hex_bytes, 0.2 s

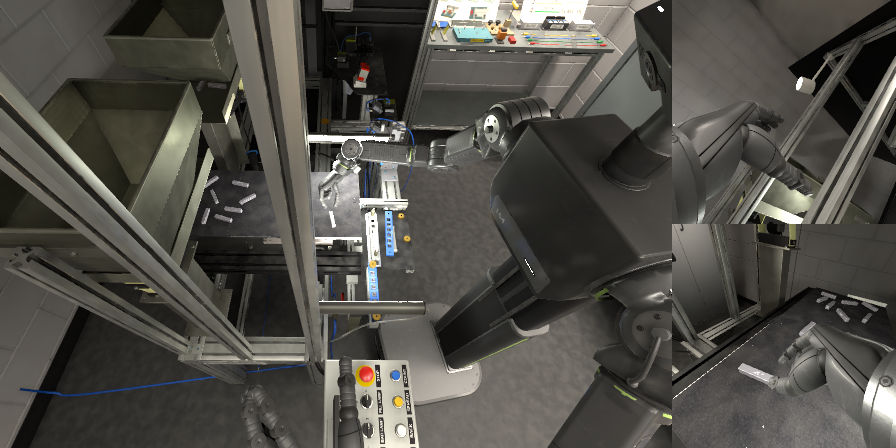R 1 848 650, 11 84 -53, -98 0 -21, 11, tips 13 23 105, 13 56 105, 6 36 62, -8 34 56, -18 33 50. L -22 336 39, -31 -13 94, 84 43 34, 81, tips 13 10 103, 18 -89 104, 3 -89 105, -11 -90 102, -24 -88 86. Base. Camera 1793, 2 83 56, 100 -2 0

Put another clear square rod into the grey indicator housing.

7DD7F9831800800800DB7800800800800800800800800800800800800800800800800800800800800800000800800800800800800800800800800800800800800800800800800
